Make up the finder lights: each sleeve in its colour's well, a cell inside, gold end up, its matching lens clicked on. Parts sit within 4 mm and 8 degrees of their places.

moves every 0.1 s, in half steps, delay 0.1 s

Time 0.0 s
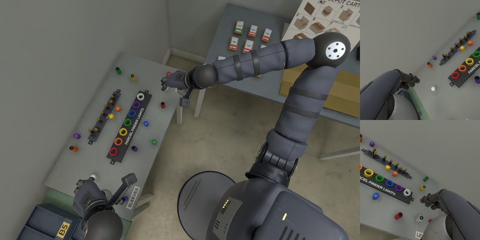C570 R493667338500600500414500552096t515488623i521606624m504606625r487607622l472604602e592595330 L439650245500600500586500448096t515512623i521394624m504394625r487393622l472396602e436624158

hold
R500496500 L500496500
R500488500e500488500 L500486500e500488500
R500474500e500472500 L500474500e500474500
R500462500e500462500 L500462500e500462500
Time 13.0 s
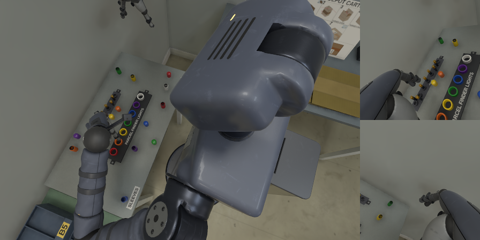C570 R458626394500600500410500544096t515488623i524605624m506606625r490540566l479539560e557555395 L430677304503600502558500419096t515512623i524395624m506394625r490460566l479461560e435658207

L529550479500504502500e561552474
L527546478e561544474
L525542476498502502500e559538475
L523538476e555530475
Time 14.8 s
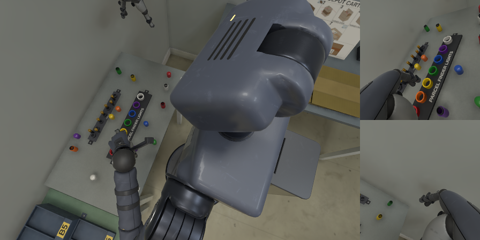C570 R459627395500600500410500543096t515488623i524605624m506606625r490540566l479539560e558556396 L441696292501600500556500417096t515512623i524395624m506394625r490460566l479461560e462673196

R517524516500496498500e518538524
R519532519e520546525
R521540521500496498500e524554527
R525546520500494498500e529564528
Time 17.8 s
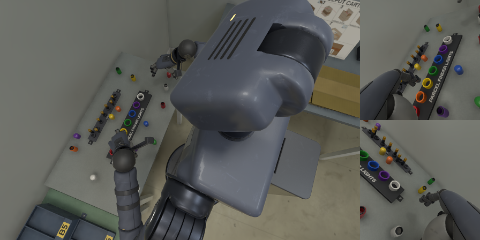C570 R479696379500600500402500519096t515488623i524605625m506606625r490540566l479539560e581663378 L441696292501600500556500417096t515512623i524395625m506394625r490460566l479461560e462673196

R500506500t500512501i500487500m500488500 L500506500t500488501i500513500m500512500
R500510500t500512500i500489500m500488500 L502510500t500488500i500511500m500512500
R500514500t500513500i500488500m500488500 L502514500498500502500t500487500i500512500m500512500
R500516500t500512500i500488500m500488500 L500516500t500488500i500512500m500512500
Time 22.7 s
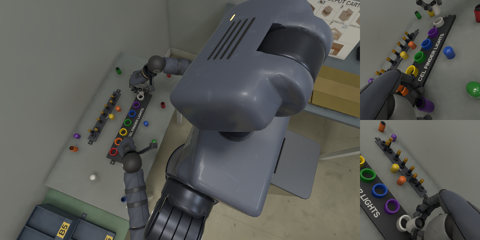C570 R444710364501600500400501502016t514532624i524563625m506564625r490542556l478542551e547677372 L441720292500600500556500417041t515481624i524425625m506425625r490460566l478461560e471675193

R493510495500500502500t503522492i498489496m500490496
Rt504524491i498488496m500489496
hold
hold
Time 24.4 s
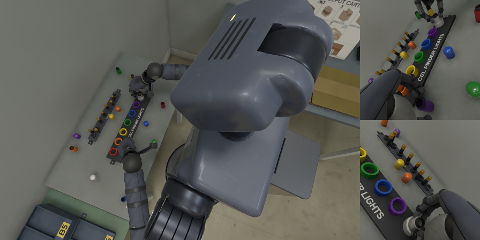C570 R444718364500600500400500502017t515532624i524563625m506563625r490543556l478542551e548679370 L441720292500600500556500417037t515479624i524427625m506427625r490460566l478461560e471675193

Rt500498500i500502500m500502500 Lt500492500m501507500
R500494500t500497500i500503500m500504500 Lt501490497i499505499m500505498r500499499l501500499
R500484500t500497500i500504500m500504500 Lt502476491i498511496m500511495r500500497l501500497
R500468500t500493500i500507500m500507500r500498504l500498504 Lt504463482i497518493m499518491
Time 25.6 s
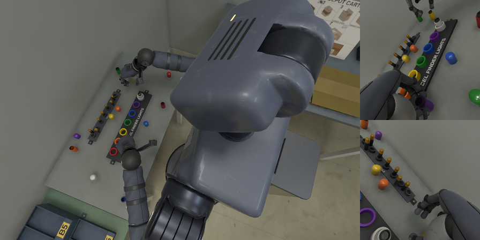C570 R433707378500600500400500507035t514522624i524571625m506572625r490541565l478539558e533674375 L441715298500600500556500417015t515467624i524437625m506437625r491461559l479461553e468678202

R449502566500510500500l501500501 L498476608t502475490i497514495m499514494r499499499l500499499
R449502566500510500500 L499482609t502476491i497513496r499499499l500499499
R449502562502510502500 L499482609
R451504562502508502500 L500484607m500513494r500499499l500499499
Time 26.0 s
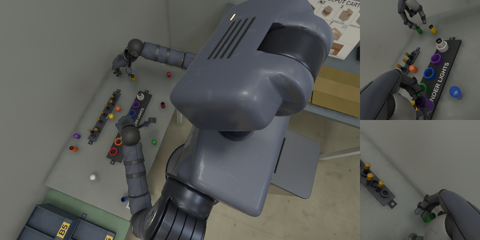C570 R421707392501600499401501513035t514522624i524571625m506572625r490541566l479539560e521670378 L440710321500600499556500417016t515468624i524437625m505438625r490459557l478459552e465682227

R453508560500506502500 L498486608
R458512553500506500500 L498492604
R466518542 L500500593r500498499
R479518523502502502500 L500512563
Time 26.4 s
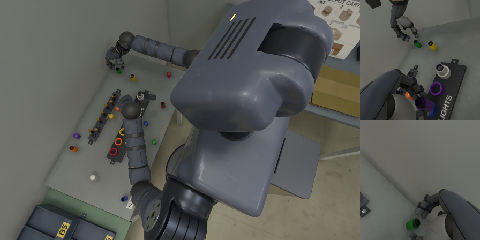C570 R411710404501600499402501518035t514522624i524571625m506572625r490541566l479539560e510664378 L440708345500600499556499417016t515468624i523437625m506438625r490458556l478458551e463679249

R491514509502502502500 L499518533e498492525
R498508502 L500512510
hold
hold
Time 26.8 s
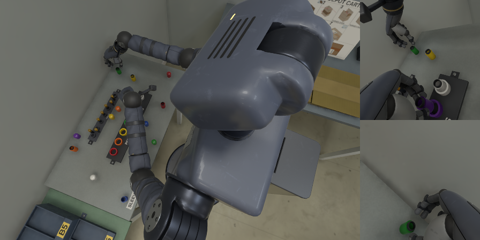C570 R409713406500600500402500519035t514522624i524571625m506572625r490541566l479539560e508663378 L439710351500600499556500417016t515468624i523437625m506438625r490457556l478458551e463678253

hold
R502508500 L502510500
R502518498 L504518499
R500528498 L502520500
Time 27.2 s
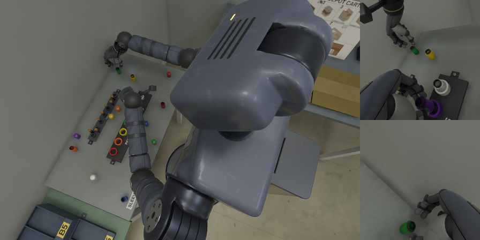C570 R409714406500600500402500519035t514522624i524571625m506572625r490541566l479539560e508664378 L439712351500600500556500417016t515468624i523437625m506438625r490457556l478458551e464679252

R500532498 L500516500
R500526500 L500518500
R502518500 L500520500
R500508500 L500516498
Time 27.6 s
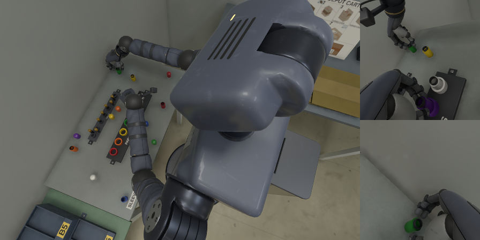C570 R409720406500600500402500519035t514522624i524571625m506572625r490541566l479539560e508664376 L440716351500600500556500417016t515468624i524437625m506438625r490457556l478458551e464679252

L500508498
hold
hold
hold
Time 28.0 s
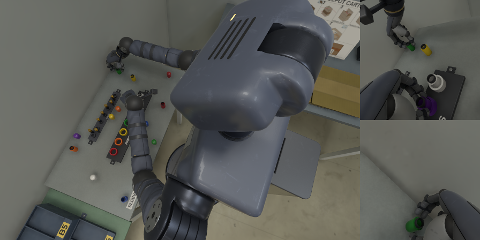C570 R409720406500600500402500519035t514522624i524571625m506572625r490541566l479539560e507664376 L439718351500600500556500417016t515468624i524437625m506438625r490457556l478458551e465679252

R502502500t501507500i500493500m500492500 L500502500t501487496i499507498m500506498
Rt501511500i500489500m500489500 Lt499500500i500501500m500501500
Rt500505500i500495500m500495500 L500502500t500501500i500498500m500498500
Rt501510498i499496499m500496499r500500499l500500499 L500500500t500502500i500497500m500497500
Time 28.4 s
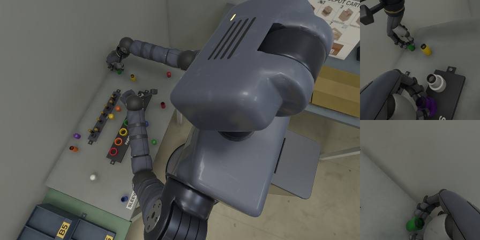C570 R409721406500600500402500519021t515529624i524564625m506564625r490541566l479539560e508665376 L439718351500600500556500417018t515470624i524437626m506438625r490457556l478458551e465679252

Rt502524491i498490496m500491495r500500497l500500497 L500490500t500503500i500496500m500496500
Rt504536483i497483493m499483492 L500474498t500508500i500492500m500492500r500501502l500501501
R500500500t504535483i497481493m499482492r500500497l501500497 L500460490500498500500i500494500r500503503l501503503
R500498500t504535483i497480492m500481491r500500497 L498454476r500501505l501502505
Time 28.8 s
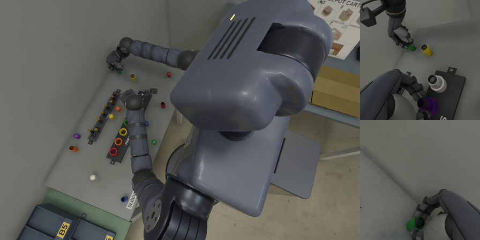C570 R409721406500600500402500519016t516533623i523564625m505564624r490541563l479540557e508665376 L439714351500600500556500417030t515476624i524430626m506431625r490458557l478459551e464679252

R500490498r500500497l501501498 L496462448500496500500t500501500r500501503
R501480494t503534483r500500497l500500498 L495476418500496500500r500499505l500500502
R506472475500498500500r500500497l500500498 L497488399500494500500l500500502
R511468454500496500500 L494496394500492500500
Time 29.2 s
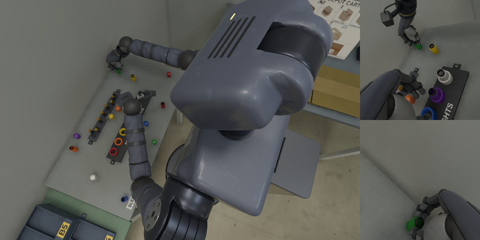C570 R409718405500600500402500519016t517533623i524564625m507563624r490540560l479540554e509665376 L439707338499600500558500419035t515478624i524428626m506428625r490459562l479461556e464682238

R516472433500494500500i497481493m498482492r500501497l500501498 L494500394500492498500r500500502l500500502e503504402
R520478420500492500500 L496502393500490498500l500500502e505498400
R521486414500490500500t502534484m498483492 L496502395498490500500r500501501
R521488414500488500500t502533485r499501499l500501499 L494502396498490500500r500501501l501500502
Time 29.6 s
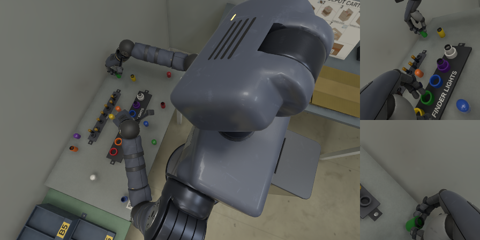C570 R413713390500600500401500514016t517533623i524564625m507563625r491541557l479541552e517671374 L438707314500600500564500423035t515478624i524428626m506428625r490459565l478461558e466682216

R521490412498488498500 L494500394500490500500
R521490412498488498500t502531485i497482493r499501499 L494500394500488500500
R521490414500486500500t501531486r500501499 L494502394498488500500
R521490414500486500500t501530486i497483494m499484493 L494502396498488500500
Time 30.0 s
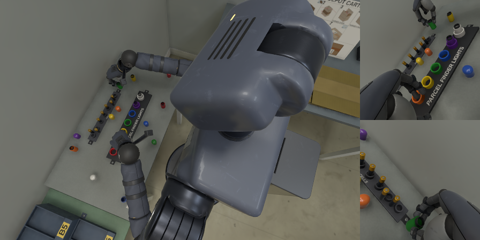C570 R418710371500600500400500505016t517533623i524564625m506563625r490542556l478542551e522675369 L437707291499600500570501429035t515478624i524428626m506428625r490459566l479461560e472676194

R521492414500486500500 L494502396500488498500
R521492412498486498500 L494502394500490498500
R519490414498488498500 L494502394500490500500
R521492414500488500500 L494502394500490500500e511396403
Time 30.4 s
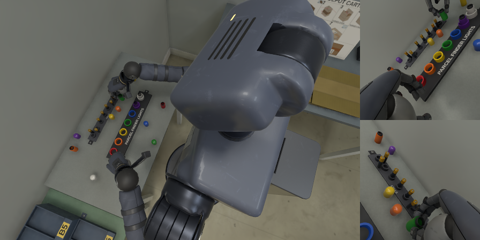C570 R423708352500600500400500495016t516533623i523564625m505563625r490543556l478542551e524679364 L437707268500600500576500435035t515478624i524428626m506428625r490459566l479461560e477660171

R521492414500488500500 L494502394498490500500e505384412
R521496414500490500500 L494504396498492500500
R519504424500492500500 L495510404500494500500
R517512437498494498500 L497518415500496500500
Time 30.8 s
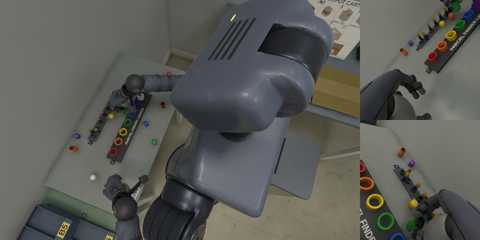C570 R429707332500600500401500486016t516533623i523564625m505563625r490543556l478542551e526682358 L435708243500600501580500440035t515478624i524428626m506428625r490459566l479461560e478634155

R510514460 L499522441498496500500
R505516479500498500500t500530487e504500501 L499524470
R501512494 L500514488
hold
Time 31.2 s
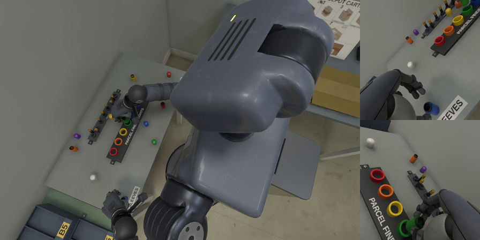C570 R430710326500600500401500484016t515533623i523564625m505563625r490543556l478542551e527682356 L435713235500600500581500441035t515478624i524428626m506428625r490459566l479461560e481629152

hold
hold
R500508500t502529487i498484494m500485493 L500510500
R502518500 L500520500
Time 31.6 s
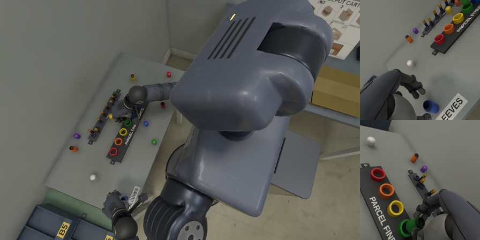C570 R430710326500600500401500484016t514532623i523563625m505563625r490543556l478542551e527682356 L435713234500600500581500441035t515478624i524428626m506428625r490459566l479461560e481630152

R502520500 L500526502
R500516500 L500530502
R500518500 L500526500
R502520500 L500518500
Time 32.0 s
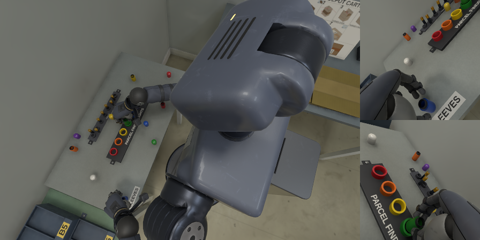C570 R430715326500600500401500484016t514533623i524563625m505563625r490543556l478542551e528683356 L435719235500600500581500442035t515478624i524428626m506428625r490459566l479461560e483635154

R502516500
R500508500 L500502500
R500504500
hold
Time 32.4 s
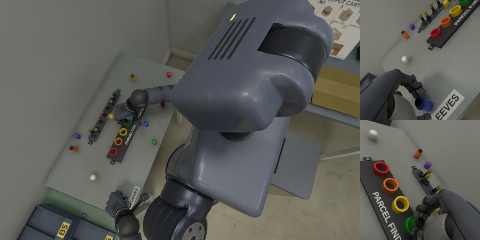C570 R431717326500600500401500484016t514533623i524563625m505563625r490543556l478542551e529683355 L435720235500600500581500442035t515478624i524428626m506428625r490459566l479461560e483636154

hold
hold
R500500502t501515495i499492498m500492497 Lt500492500i500509500m500507500
R500502502t500499500i500499500m500499500 L500502500t500488500i500512500m500511500
Rt500499500i500501500m500501500 Lt500495500i500503500m500505501
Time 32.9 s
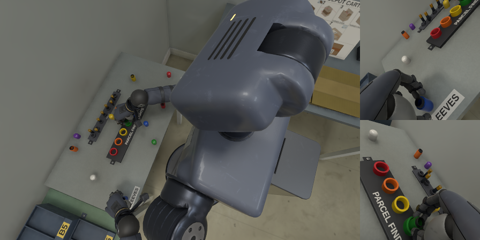C570 R431718326500600500401500484017t514532623i524563625m505564625r490543556l478542551e529683355 L435720235500600500581500442027t515474624i524433626m506432625r490459566l479461560e484636154

Rt500498500i500503500m500503500 Lt501489497i499505498m500504498r500500499l500500499
R500494500t500498500i500504500m500504500 Lt503475491i498512496m500510495r500500497l500500497
R500484500t500492500i500508500m500508500r500499502l500499501 L500498500t504467485i497518493m500516492
R500470500i499506500m501506500r500497503l500499504 L501486504r500500497l501500497
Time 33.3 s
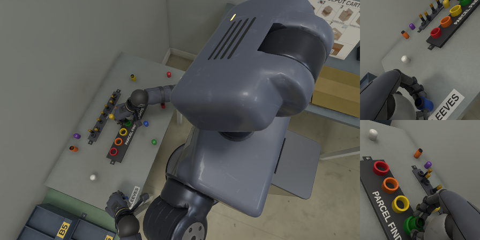C570 R431717326500600500401500484024t514529624i524567625m505567625r490543556l478542551e529683356 L435721235500600500581500442016t515467623i524437625m506436624r490459564l479461558e484636154

R500462502i499503500m501503500r500498506l500499503 L500472512t504468485i497518493m499517492r500500497l501499497
R500462516r500499504l501499505 L500466540500502500500i497519493
R501470532500502500500l500500503 L501464573500506500500t504467484m499518492r500500497l500500498
R502478552500504500500r500500502l500500503 L502470595500508500500l500500498
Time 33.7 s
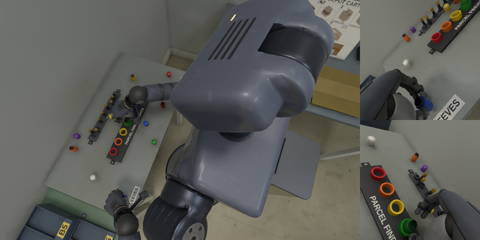C570 R431709328500600500401500484035t514522624i523572625m506572625r490540562l478540556e527682358 L435715240500600500581500441015t515467623i524437625m506436624r491459561l479460555e480639156

R502486566500506500500r500500502 L502478605500508500500t504468485r499499497l500500498
R503492574500508500500r500500502 L501484611500510500500
R504496578500510500500r500500502l501500501 L501486611502512500500t503469486i497518493m498517492l500499498
R504500580500510500500r500500502 L501486611502512500500t503470487i497517494m498516493r500499498
